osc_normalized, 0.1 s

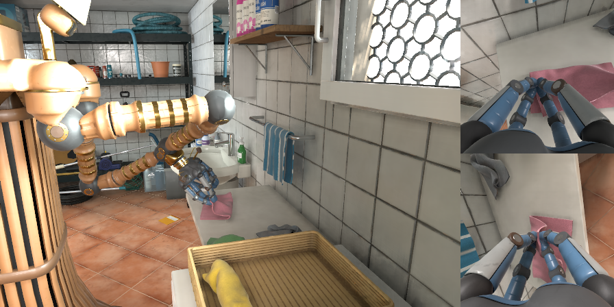R 564 18 79, 55 -31 -77, -22 84 -50, 2, tips 0 -10 181, 13 3 180, 2 11 181, -10 -2 184. L 629 211 76, 79 -30 -53, 4 -85 53, 4, tips 0 10 180, 10 -1 181, 0 -13 182, -10 -1 181. Base. Camera 253 -1242 611, 29 92 -25, 95 -30 -1

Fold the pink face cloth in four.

[0.000, 0.000, 0.000, 0.000, 0.000, 0.000, 1.00, 0.000, 0.000, 0.000, 0.000, 0.000, 0.000, 0.000, 0.000, 0.000, 0.000, 0.000, 0.000, -0.002, -0.003, -0.001, 0.006, 0.021, 0.000, 1.00, 0.000, 0.000, 0.000, 0.006, 0.000, 0.002, 0.000, 0.000, 0.000, -0.008, 0.000, 0.002, 0.000, 0.000, 0.000]
